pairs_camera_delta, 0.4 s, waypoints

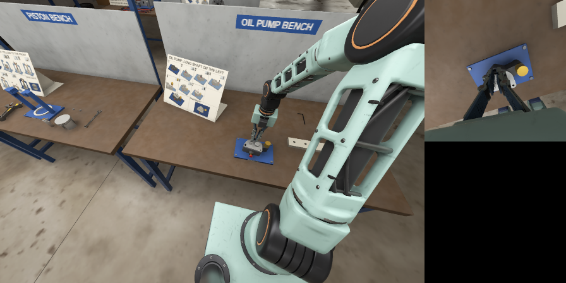R 225 -22 736, 0 58 81, 94 27 -19, 8. Base. Camera 671, 0 -58 -82

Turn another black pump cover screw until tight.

rotation rx=+0.0 ry=+5.1 rz=+7.2 grip=-8 | base forward=+0 left=+0 turn_left=+0.0
